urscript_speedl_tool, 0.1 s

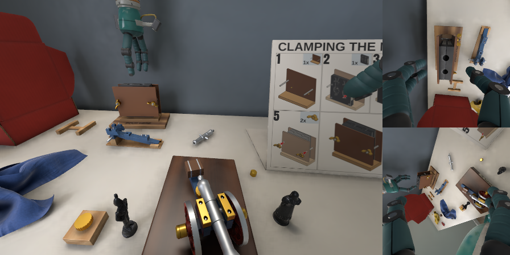R 100 -32 161, -37 75 55, 41 66 -63, 126, tips 0 -85 140, 12 84 141, -12 84 141. L -174 54 478, -5 100 1, -3 1 -100, 78, tips 0 48 145, 12 -47 146, -12 -47 147. Base. Head 45 30. Camera 248, 0 50 87, 100 0 0

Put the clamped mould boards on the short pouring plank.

speedl(in_tool([0.000, 0.000, 0.000, 0.00, 0.00, 0.00]), a=5) # right
rq_move(0) # right
set_thumb([0.000, 0.000, 0.000]) # right
set_index([0.000, 0.000, 0.000]) # right
set_middle([0.000, 0.000, 0.000]) # right
speedl(in_tool([-0.006, -0.004, -0.089, 0.00, 0.00, 0.00]), a=5) # left
rq_move(96) # left
set_thumb([0.000, 0.000, 0.000]) # left
set_index([0.000, 0.000, 0.000]) # left
set_middle([0.000, 0.000, 0.000]) # left
set_base([0.000, 0.000, 0.00])
set_head([0.00, 0.00])
